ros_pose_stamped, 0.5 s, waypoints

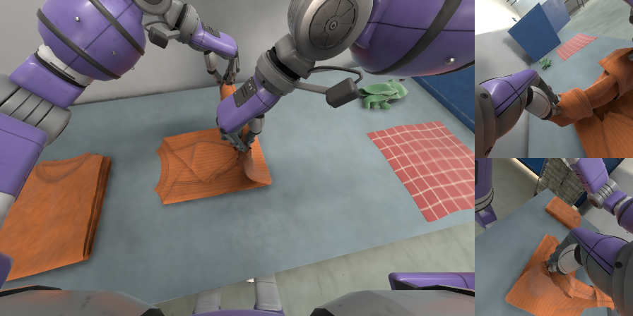R 322 -12 1040, 1 -10 -99, -20 97 -10, 0, tips 12 39 125, 21 48 125, 3 53 127, -12 48 122. L 522 29 1037, 2 -10 -100, -20 97 -10, 0, tips 14 -35 125, 21 -51 125, 5 -50 126, -12 -47 122. Base. Head 0 62. Camera 139 1 1323, 47 0 -88, 0 -100 0
right_pose: {position: {x: 0.3218, y: -0.0122, z: 1.0396}, orientation: {x: -0.101, y: 0.994, z: -0.051, w: 0.002}}
right_gripper: {position: 0.0000}
right_thumb: {thumb_x: 0.0117, thumb_y: 0.0388, thumb_z: 0.1248}
right_index: {index_x: 0.0213, index_y: 0.0483, index_z: 0.1250}
right_middle: {middle_x: 0.0025, middle_y: 0.0527, middle_z: 0.1265}
right_ring: {ring_x: -0.0124, ring_y: 0.0477, ring_z: 0.1217}
left_pose: {position: {x: 0.5222, y: 0.0295, z: 1.0374}, orientation: {x: -0.102, y: 0.994, z: -0.049, w: 0.003}}
left_gripper: {position: 0.0003}
left_thumb: {thumb_x: 0.0145, thumb_y: -0.0350, thumb_z: 0.1247}
left_index: {index_x: 0.0213, index_y: -0.0505, index_z: 0.1254}
left_middle: {middle_x: 0.0046, middle_y: -0.0501, middle_z: 0.1263}
left_ring: {ring_x: -0.0123, ring_y: -0.0468, ring_z: 0.1216}
base: {forward: 0.0000, left: 0.0000, turn_left: 0.000}
head: {pan: 0.000, tilt: 1.083}

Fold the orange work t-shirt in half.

right_pose: {position: {x: 0.3222, y: -0.0130, z: 1.0395}, orientation: {x: -0.101, y: 0.994, z: -0.051, w: 0.002}}
right_thumb: {thumb_x: 0.0215, thumb_y: 0.0847, thumb_z: 0.0977}
right_index: {index_x: 0.0180, index_y: 0.0236, index_z: 0.1108}
right_middle: {middle_x: 0.0056, middle_y: 0.0353, middle_z: 0.1170}
right_ring: {ring_x: -0.0122, ring_y: 0.0467, ring_z: 0.1213}
left_pose: {position: {x: 0.5226, y: 0.0287, z: 1.0373}, orientation: {x: -0.102, y: 0.994, z: -0.048, w: 0.003}}
left_gripper: {position: 0.0002}
left_thumb: {thumb_x: 0.0216, thumb_y: -0.0797, thumb_z: 0.0992}
left_index: {index_x: 0.0183, index_y: -0.0259, index_z: 0.1120}
left_middle: {middle_x: 0.0049, middle_y: -0.0346, middle_z: 0.1177}
left_ring: {ring_x: -0.0123, ring_y: -0.0473, ring_z: 0.1216}
base: {forward: -0.0056, left: 0.0288, turn_left: 0.000}
head: {pan: 0.000, tilt: 1.082}
